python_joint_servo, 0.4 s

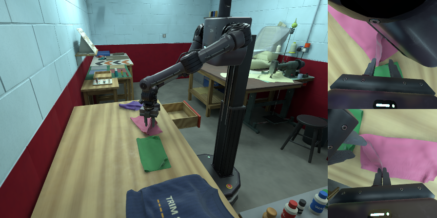R joints 27 -4 -26 55 -46 -71 42, 508 11 863, 2 12 -99, 48 -87 -9, 2. L joints 68 11 -105 49 -61 -1 14, 543 96 874, -2 -6 -100, -90 43 0, 36. Torso joints 910. Base. Camera 689 1115 1463, -21 -88 -42, -97 23 0
right.servo_j([0.468, -0.077, -0.452, 0.955, -0.805, -1.246, 0.732])
right.gripper.move(0.002)
left.servo_j([1.189, 0.194, -1.829, 0.849, -1.057, -0.013, 0.236])
left.gripper.move(0.036)
torso.move(0.910)
base.move(0.000, 0.000, 0.000)

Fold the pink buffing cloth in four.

right.servo_j([0.514, -0.091, -0.351, 0.875, -0.859, -1.238, 0.695])
right.gripper.move(0.000)
left.servo_j([1.135, 0.265, -1.732, 0.962, -1.065, -0.140, 0.526])
base.move(0.000, 0.000, -0.001)
